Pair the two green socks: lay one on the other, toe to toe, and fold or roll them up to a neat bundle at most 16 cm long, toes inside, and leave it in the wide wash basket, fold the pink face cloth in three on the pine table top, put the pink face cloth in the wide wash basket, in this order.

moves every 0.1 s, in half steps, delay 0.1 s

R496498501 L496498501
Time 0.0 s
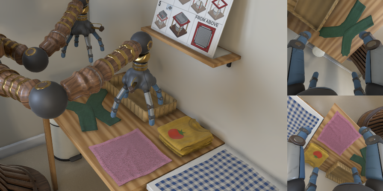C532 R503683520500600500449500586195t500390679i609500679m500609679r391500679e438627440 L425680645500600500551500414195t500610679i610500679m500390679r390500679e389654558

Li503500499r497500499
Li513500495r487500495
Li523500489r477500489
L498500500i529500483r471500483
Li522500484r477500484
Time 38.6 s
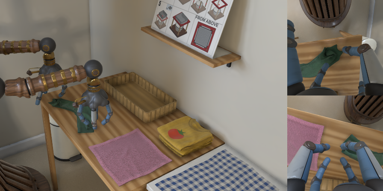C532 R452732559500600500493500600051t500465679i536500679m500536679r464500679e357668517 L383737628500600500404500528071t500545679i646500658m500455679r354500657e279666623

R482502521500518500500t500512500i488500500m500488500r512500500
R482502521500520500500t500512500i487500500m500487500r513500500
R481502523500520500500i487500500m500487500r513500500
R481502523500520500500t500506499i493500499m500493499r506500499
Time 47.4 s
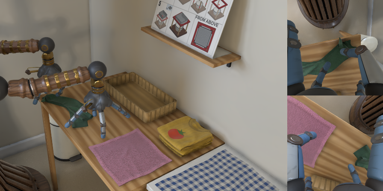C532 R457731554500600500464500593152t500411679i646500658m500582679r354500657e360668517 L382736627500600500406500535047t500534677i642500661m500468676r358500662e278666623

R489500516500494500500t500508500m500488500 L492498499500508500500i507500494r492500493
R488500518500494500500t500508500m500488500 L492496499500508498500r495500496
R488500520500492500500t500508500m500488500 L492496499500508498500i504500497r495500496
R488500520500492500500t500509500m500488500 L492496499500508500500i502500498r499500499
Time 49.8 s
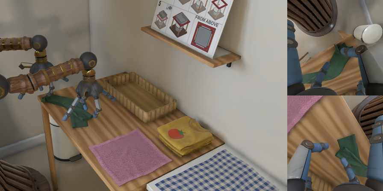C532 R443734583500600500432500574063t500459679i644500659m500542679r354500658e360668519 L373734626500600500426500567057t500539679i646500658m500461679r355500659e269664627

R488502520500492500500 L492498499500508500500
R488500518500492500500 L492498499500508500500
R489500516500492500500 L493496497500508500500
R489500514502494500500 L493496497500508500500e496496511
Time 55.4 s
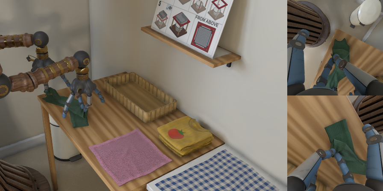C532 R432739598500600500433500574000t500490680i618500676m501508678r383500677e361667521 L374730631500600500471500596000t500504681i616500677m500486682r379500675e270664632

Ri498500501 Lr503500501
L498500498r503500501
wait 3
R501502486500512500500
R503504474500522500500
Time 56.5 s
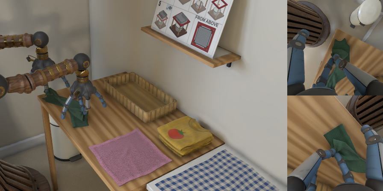C532 R433741592500600500448500585000t500490680i616500677m501508678r384500677e358667519 L374731631500600500471500596000t500504681i616500677m500486682r384500677e270664632

R501512474500520500500 L487500504500532500500
R498514477500516500500 L487502506500534500500e492496521
R497516481498514500500 L487504506500534500500
R499514484498512500500 L487508506500534500500
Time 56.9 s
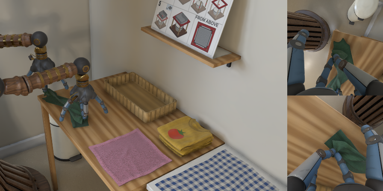C532 R434744586500600500462500593000t500490680i616500677m501508678r384500677e355668517 L372731631500600500494500600000t500504681i616500677m500486682r384500677e268663635

R500508490 L485520503500534500500
L483530503500532500500
L485532505500526498500
L487532506500522498500
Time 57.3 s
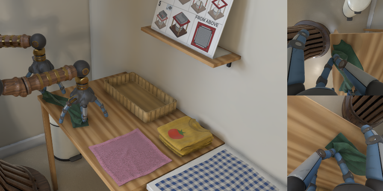C532 R434746584500600499468501595000t500490680i616500677m501508678r384500677e355668517 L369735633500600500519500598000t500504681i616500677m500486682r384500677e265662639

L489530502500516500500
L492528500500508500500
L492526500500504500500
L494524499
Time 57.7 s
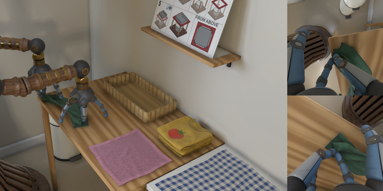C532 R434746584500600499467501595000t500490680i616500677m501508678r384500677e355668517 L367742634500600500531500595000t500504681i616500677m500486682r384500677e264661641

L496514499500502500500
hold
hold
hold
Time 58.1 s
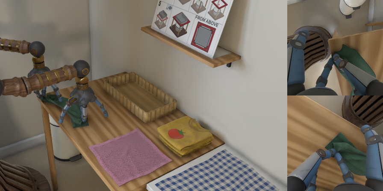C532 R434746584500600499467501595000t500490680i616500677m501509678r384500677e355668517 L366746634500600499532501595000t500504681i616500677m500486682r384500677e264661641

hold
R502482509502500498500 L507482505502500498500
R508460520505500497500 L516460513505500497500
R516438532505500497500 L526440521505500497500
R521426541505500497500 L535428529505500497500
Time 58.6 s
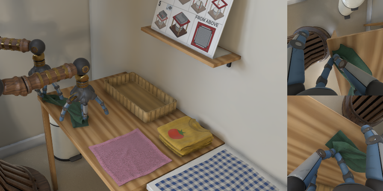C532 R435742586501600501467499595000t500490680i616500677m501509678r384500677e355668517 L368741635501600501532499595000t500504681i616500677m500486682r384500677e264661641

R531422553507500495500 L543424541507500495500
R536428558507500495500 L545426551509500496500
R543434565509500494500 L550434560509500494500
R550442571512500492500 L552444569512500492500
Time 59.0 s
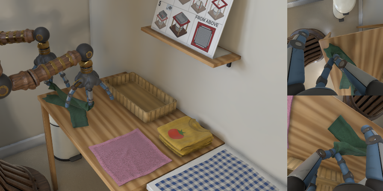C532 R441726597505600505467497594000t500490680i616500677m501509678r384500677e364667522 L377726644504600505532494594000t500504681i616500677m500486682r384500677e270663638

R555460574509500494500e572488530 L553462573511500494500
R553476573509500496500 L552478571509500496500
R544490555 L542490557507500495500
R527496540505500497500 L529496540
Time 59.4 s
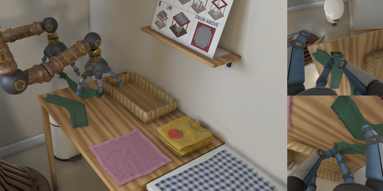C532 R453717614509599512467492594000t500490680i616500677m501509678r384500677e378665528 L389717660509599511532486594000t500504681i616500677m500486682r384500677e282666633

R513498519 L512498521505500497500
hold
hold
L498500498
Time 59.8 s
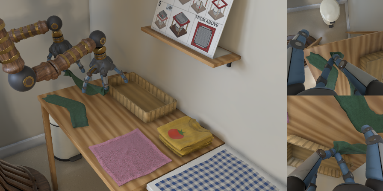C532 R457716620510599513467491594000t500490680i616500677m501509678r384500677e383663531 L393716666510599514532484594000t500504681i616500677m500486682r384500677e287667631

hold
hold
R500500498
L500498500
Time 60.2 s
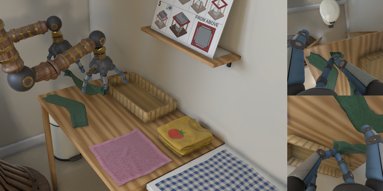C532 R457716619511599513467491594000t500490680i616500677m501509678r384500677e383663531 L393717666511598514532483593000t500504681i616500677m500486682r384500677e286667631

hold
hold
L498500498
hold
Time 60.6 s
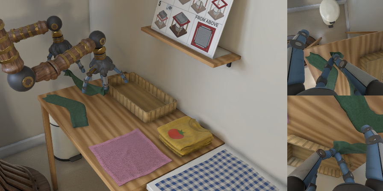C532 R457717619511599514467491594000t500490680i616500677m501509678r384500677e383663531 L394717666511598514531483593000t500504681i616500677m500486682r384500677e287667631

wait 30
Rm499458463
hold
hold
hold
hold
hold
hold
hold
hold
hold
hold
hold
hold
R498502498 L498500498
R497518495498500502500 L497514495500500502500e501498506
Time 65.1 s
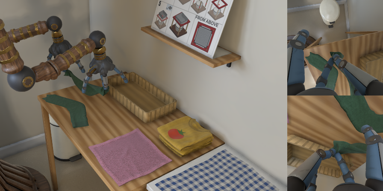C532 R457717619511599514467491594000t500490680i616500677m501509679r384500677e383663531 L394717666511598514531483593000t500504681i616500677m500486682r384500677e287667631

R492534488493500505500 L493532493e494498509
R484540479490500508500 L489542484498500502500
R476538467488500508500 L482544476496500501500
R468528455488500508500 L473534462496500501500
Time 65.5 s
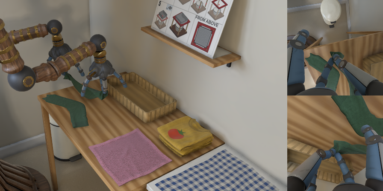C532 R455723617507599509467494594000t500491680i616500677m501509679r384500677e383663531 L392723665509599513532485594000t500504681i616500677m500486682r384500677e285666633

R461518448488500508500 L466526455495500503500
R458512443488500510500 L465524451495500503500
R459514445488500510500 L464526452493500505500
R461516446486500510500 L466530455493500505500
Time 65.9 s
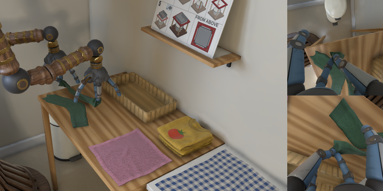C532 R447728606501600500467500595000t500491680i616500677m501509679r384500677e377665528 L386730656507599510532488594000t500504681i616500677m500486682r384500677e277665636

R461518446484500511500 L468530455493500505500
R463520448486500510500 L467530457493502505500
R465522451488500508500 L469528458493502505500
R465526451 L469526458493500505500
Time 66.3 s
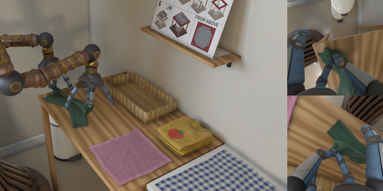C532 R439732594493599490467507594000t500491680i616500677m501509679r384500677e372666525 L379737646504600505532494594000t500504681i616500677m500486682r384500677e272663638

R467528457500500500500 L471524460
R477534469507500493500 L474522465496500501500
R489538484512500490500 L475520469496500501500
R497538495514500488500 L481516472
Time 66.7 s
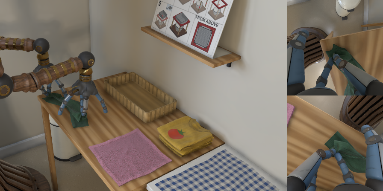C532 R433739586493599490467507594000t500491680i616500677m501509679r384500677e361667521 L373742637502600502532498595000t500504681i616500677m500486682r384500677e268662640

R502532502514500488500 L484514477497500504500
R502518502 L490508488
hold
R500500500502500498500 L498500498
